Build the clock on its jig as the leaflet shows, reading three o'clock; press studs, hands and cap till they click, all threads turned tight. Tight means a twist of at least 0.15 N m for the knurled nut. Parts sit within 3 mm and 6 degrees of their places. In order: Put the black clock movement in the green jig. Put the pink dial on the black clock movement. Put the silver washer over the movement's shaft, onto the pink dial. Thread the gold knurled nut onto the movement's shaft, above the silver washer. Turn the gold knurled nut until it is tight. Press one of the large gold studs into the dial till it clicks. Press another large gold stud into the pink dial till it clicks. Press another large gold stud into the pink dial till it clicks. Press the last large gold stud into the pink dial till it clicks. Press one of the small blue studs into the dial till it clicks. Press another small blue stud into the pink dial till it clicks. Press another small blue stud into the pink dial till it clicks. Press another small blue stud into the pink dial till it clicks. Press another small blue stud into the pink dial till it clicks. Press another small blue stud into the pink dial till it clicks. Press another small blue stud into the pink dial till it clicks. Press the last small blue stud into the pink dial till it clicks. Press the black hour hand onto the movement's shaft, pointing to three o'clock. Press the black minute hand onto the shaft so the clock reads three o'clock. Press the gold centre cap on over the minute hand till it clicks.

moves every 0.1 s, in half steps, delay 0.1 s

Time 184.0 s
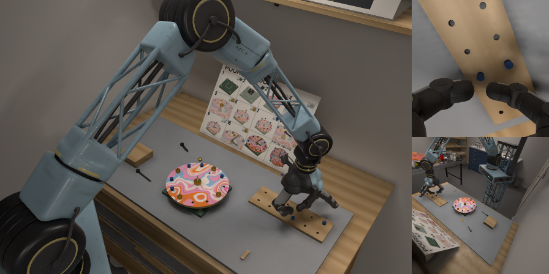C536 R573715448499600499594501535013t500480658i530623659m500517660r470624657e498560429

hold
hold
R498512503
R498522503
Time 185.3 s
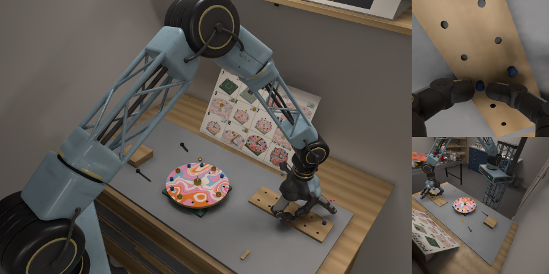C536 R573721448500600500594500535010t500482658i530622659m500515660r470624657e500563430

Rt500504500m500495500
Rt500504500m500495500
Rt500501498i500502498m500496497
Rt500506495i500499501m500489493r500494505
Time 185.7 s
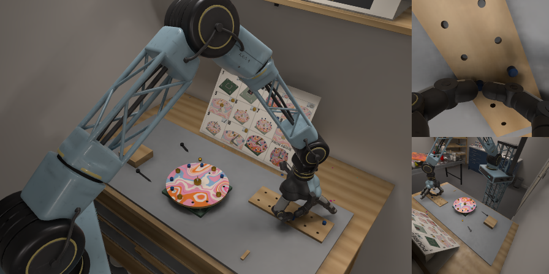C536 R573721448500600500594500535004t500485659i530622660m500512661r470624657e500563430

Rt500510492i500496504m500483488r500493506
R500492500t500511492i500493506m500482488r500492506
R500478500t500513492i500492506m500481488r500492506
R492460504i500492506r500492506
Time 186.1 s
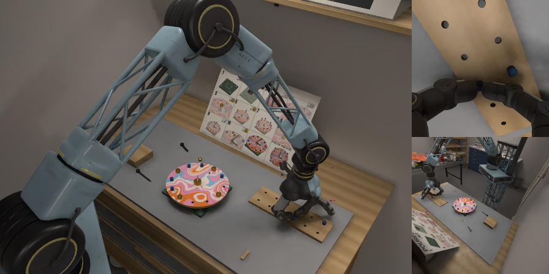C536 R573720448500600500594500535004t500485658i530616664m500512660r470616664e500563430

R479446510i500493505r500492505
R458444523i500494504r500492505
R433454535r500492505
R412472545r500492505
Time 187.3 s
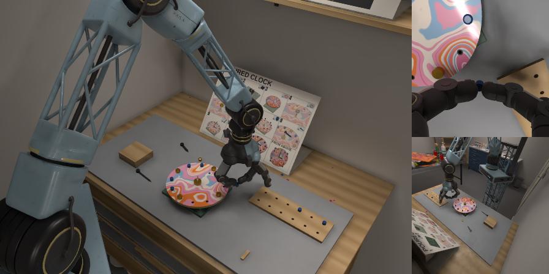C536 R528707471500600499594500535004t500485659i530599675m500512660r470595676e467546436

R458520523
R482520509
hold
hold
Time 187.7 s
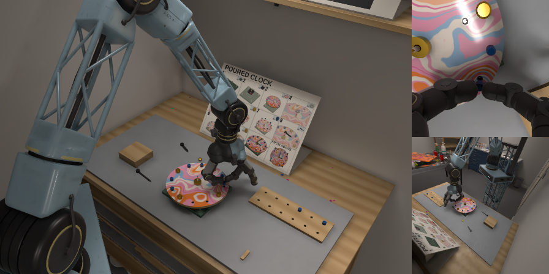C536 R520710475500600499594501535004t500485659i530596676m500512660r470594676e462547440

hold
R500502500
R497506501
R497510501
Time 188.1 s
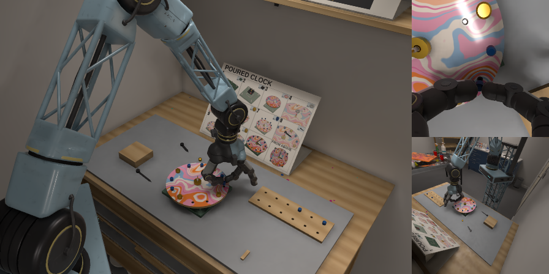C536 R520711475500600499594501535004t500485659i530596676m500512660r470594676e463547440

R500512500
hold
hold
hold
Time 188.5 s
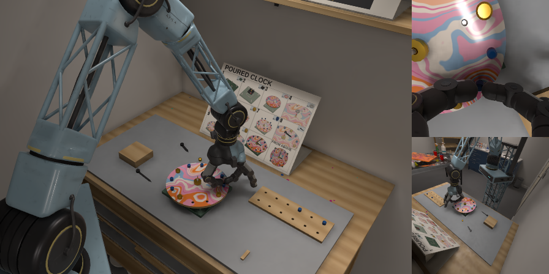C536 R520712476500600499594501535004t500485659i530596676m500512660r470594676e464548440

R500506500
R500514500
R500518500
R500518500
R500518500
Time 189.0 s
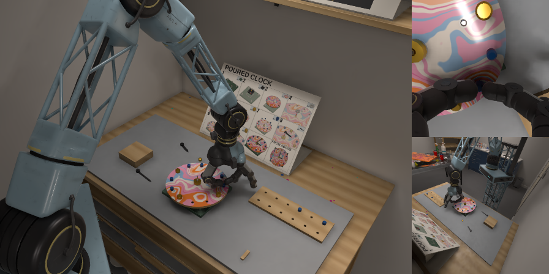C536 R520713476500600499594500535004t500485658i530596676m500512660r470594676e464549441

hold
R500506500
R500496500
R500494500
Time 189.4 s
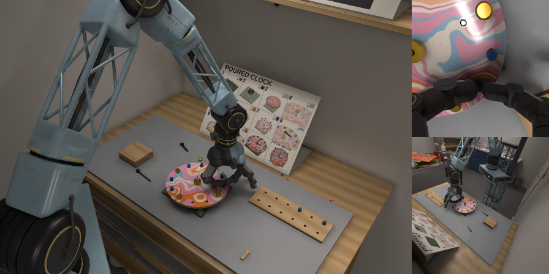C536 R520714476500600499594501535004t500484658i530596676m500512660r470594676e464549441

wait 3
Rt500509494i500499500m500485491
Rt500503498m500494497
Rt500499500i500501500m500501500
Ri500501500
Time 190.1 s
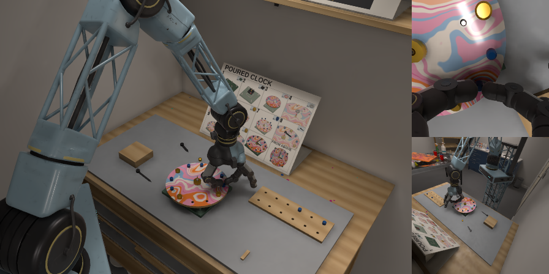C536 R520713476500600499594501535004t500485659i530595676m500512660r470594676e464549441

Rt500499500
Rt500498500m500502500
Rt500496500i500513493m500505500r500514493
Ri500520488m500504500r500517491
Ri500520487r500517490
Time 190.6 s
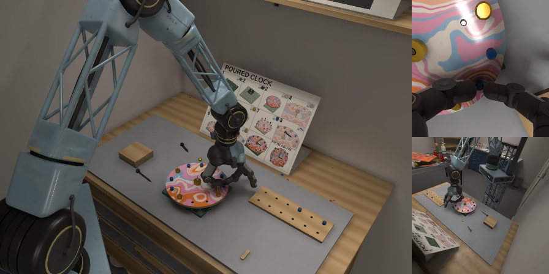C536 R520713476500600499594501535008t500483658i530599675m500514660r470597675e464549441

Ri500513491r500515489
R498498499i500510492r500513490
R501486498i500507494r500510492
R507474497r500506495
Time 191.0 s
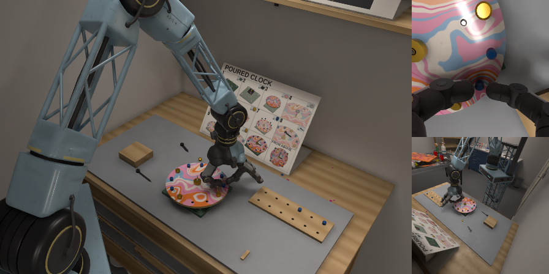C536 R520713476500600499594501535013t500480658i530620661m500517660r470618662e464549441

R526472491500502500500
R549478485500504500500i500501499
R577488475500506500500e535510495
R598496469500506500500e548520496
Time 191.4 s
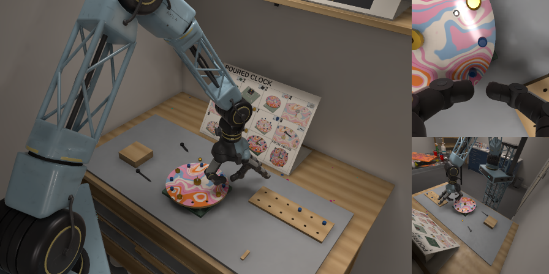C536 R527708473500600499594501533013t500480658i530624657m500517660r470624657e467547438

R606500465500506500500
R608500464500506500500
R607500463500506500500
R606500465500506500500
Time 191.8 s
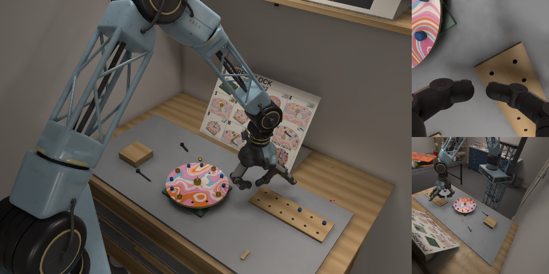C536 R546708467499600499595501530013t500480658i530624657m500517660r470624657e476551437

R606502465501506498500
R604506467501506498500
R596518468501506498500
R583532474500506500500
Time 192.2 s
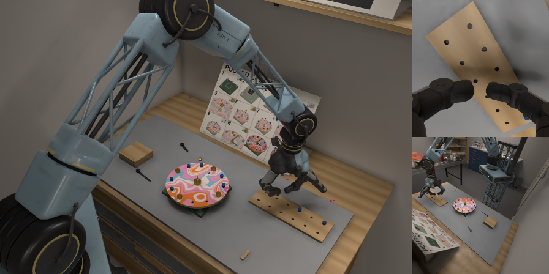C536 R567708460499600499597501526013t500480658i530624657m500517660r470624657e489558434

R554540484
R526538491501502498500
R507522497
R501506498e496504509
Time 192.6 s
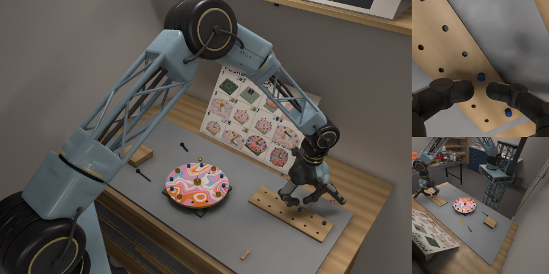C536 R580715456498600499597502523013t500480658i530624657m500517660r470624657e500567433

Re494502508
hold
R500502500
R500512500
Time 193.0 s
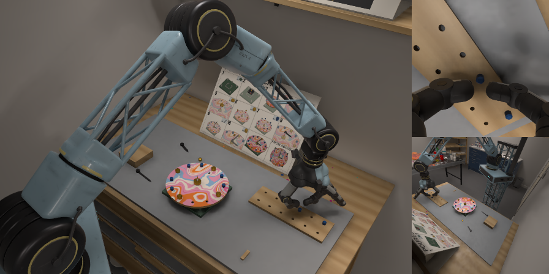C536 R580716456499600499597501523013t500480658i530624657m500517660r470624657e499568435

R498522499
R500524500
R500518500
R500510500
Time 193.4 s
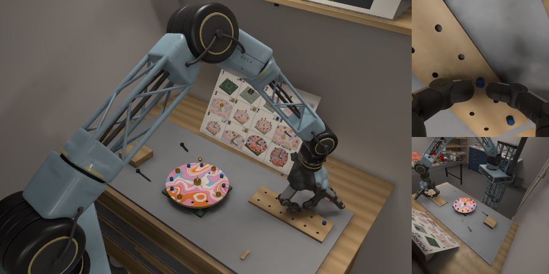C536 R580720456499600499597501523013t500480658i530624657m500517660r470624657e500570435

hold
hold
R498500499
Rt500502500m500498500
Rt500505500m500494500
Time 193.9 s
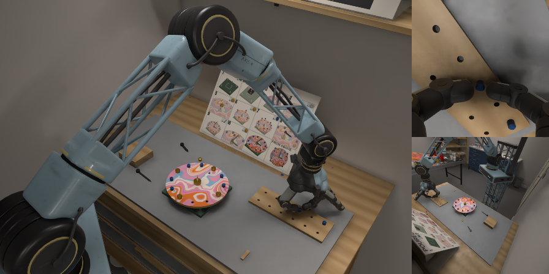C536 R580721456499600499597501523013t500480658i530624657m500517660r470624657e501570435

Rt500505500
Rt500505500m500494500
Rt500501499m500497498
Rt500502497i500497503m500495496r500497503
R500498500t500504497i500495505m500493496r500494505
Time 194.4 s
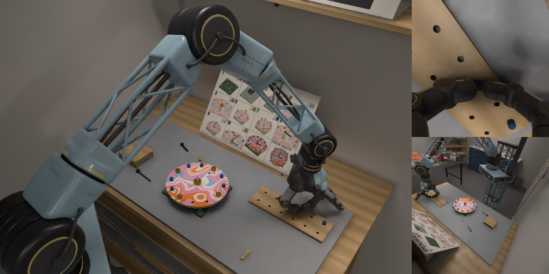C536 R580721456499600499597501523005t500484659i530624657m500513661r470624657e501570435

R500486500
R498468499
R483450501500504500500i500498501m500493497r500495503
R463440502500508500500t500505497i500498502m500492496r500495504
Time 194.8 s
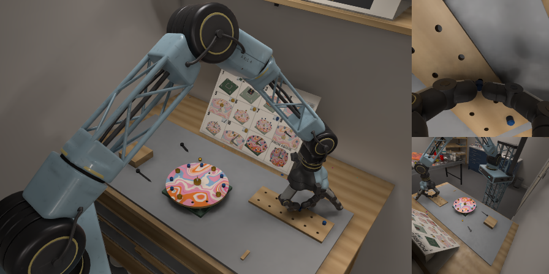C536 R580718456499600499597501523004t500484658i530620661m500512660r470618662e500568435

R433446503500516500500i500496503r500495504
R408460501498520499500t500506497i500494504m500491495r500496503
R392478502499524502500i500496503m500490495r500496503
R388490505499524502500t500507496i500495503m500489494r500496502
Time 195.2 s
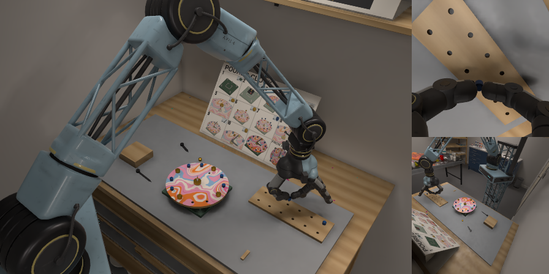C536 R567708456500600500599500513004t500484658i530615665m500512660r470613666e488557434

R390498503499524502500t500508496i500495503r500496502e426464513
R387500503499524502500i500495503m500488493r500496502
R386500505499524502500t500509495i500495503m500487493r500497502
R388500502499524502500
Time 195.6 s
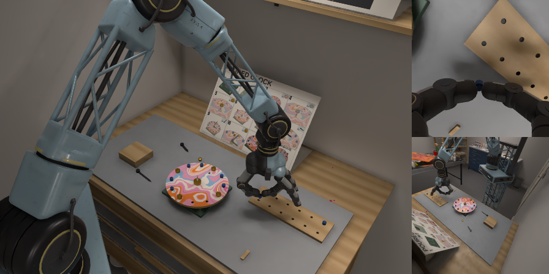C536 R541706457500600500600500493004t500484658i530609669m500512660r470607669e470547435

R388500502499524502500i500495503m500486492r500497502
R387502504499524502500t500510494i500496502m500485491r500496502
R394502504500524500500i500496502m500484491r500496502
R407506502500520500500t500511493i500496502m500483490r500496502
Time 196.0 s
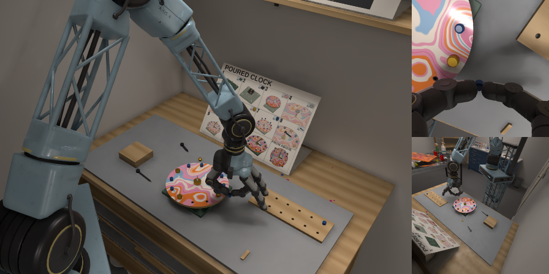C536 R521707458500600499597500478004t500484658i530604672m500512660r470604671e459542435

R436514503499514502500
R463522502499508502500t500512493i500496502m500482489r500496502
R487518501
Rt500513492i500496502m500481488r500496502
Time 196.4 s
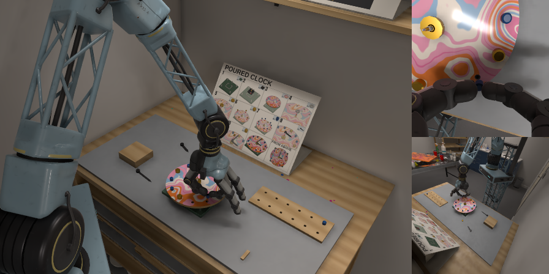C536 R506709458500600499594500467004t500484658i530600674m500512660r470600673e451541436

hold
Ri500497502r500497502
hold
hold
R501504498
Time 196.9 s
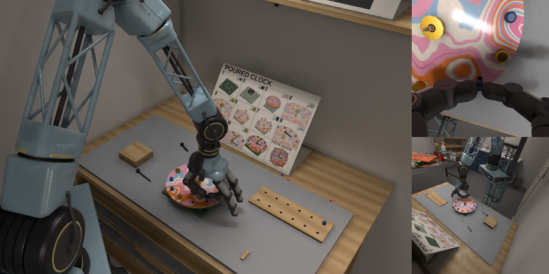C536 R506710458500600499594500467004t500484659i530596676m500512661r470596676e452541437

R500508500
R500510500
R500510500e502508508
hold
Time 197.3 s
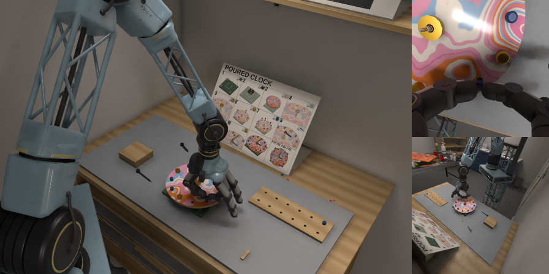C536 R506711458500600499594500467004t500484659i530595676m500512661r470595676e453542437

hold
R500500500
hold
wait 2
R498506499
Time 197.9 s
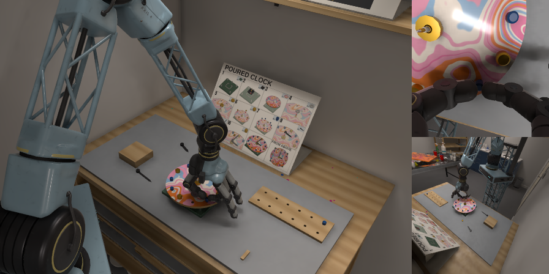C536 R506712458500600499594500467004t500484659i530595676m500512661r470595676e453543438

R498514499
R500518500
R500518500
hold
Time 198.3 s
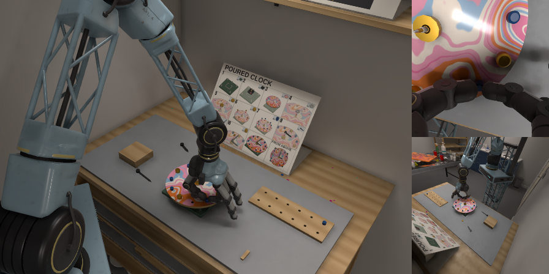C536 R506714458500600499594500467004t500484658i530595676m500512660r470595676e454543439

hold
R500504500
R500496500
R500494500
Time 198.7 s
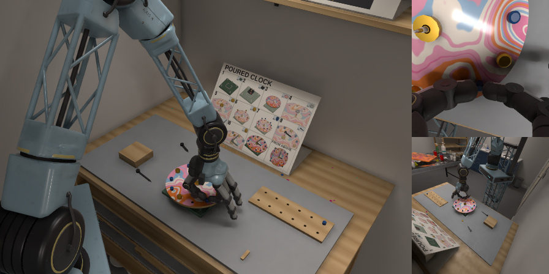C536 R506714458500600499594500467004t500485658i530595676m500512660r470595676e454543439

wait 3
Rt500509494m500485491
Rt500503498m500494497
Rt500499500m500501500
hold
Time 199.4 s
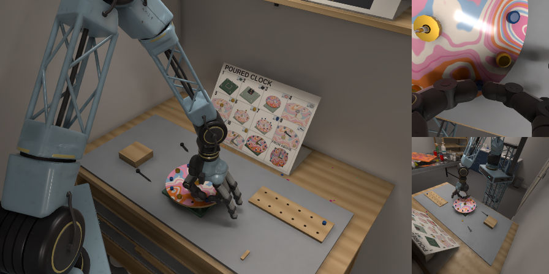C536 R506713458500600499594500467004t500484659i530595676m500512661r470595676e453543438

Rt500499500
Rt500498500i500502499m500502500r500502499
Rt500496500i500515492m500505500r500515492
Ri500519489r500517490
Rt500498500i500516490r500516490
